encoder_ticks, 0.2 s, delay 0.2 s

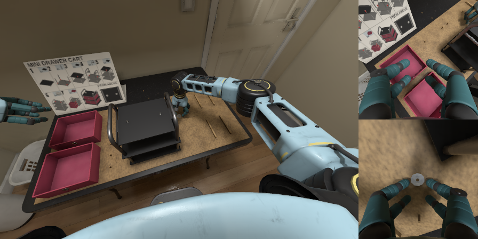R joints 79 16 -99 58 87 -74 -23, 569 -104 36, 0 0 -100, 40 92 0, 30, tips 19 -24 130, 19 23 130, -19 22 130, -19 -23 130. L joints 122 97 -108 108 104 -72 66, 469 409 278, 47 -33 -82, -58 -82 0, 30, tips 19 22 131, 19 -24 131, -19 -23 131, -19 22 131. Torso joints 650. Base. Camera 125 -12 600, 56 -11 -82, -19 -98 0
2944,2231,925,2709,3037,1203,1786,30,19,-24,130,19,23,130,-19,22,130,-19,-23,130,3433,3155,817,3278,3235,1234,2796,30,19,22,131,19,-24,131,-19,-23,131,-19,22,131,650,0,0,2048

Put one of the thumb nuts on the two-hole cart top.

2931,2220,911,2690,3038,1222,1781,36,19,-26,132,19,26,131,-19,26,131,-19,-26,131,3432,3156,816,3279,3235,1237,2795,30,19,23,131,19,-23,132,-19,-24,131,-19,23,131,652,0,0,2048
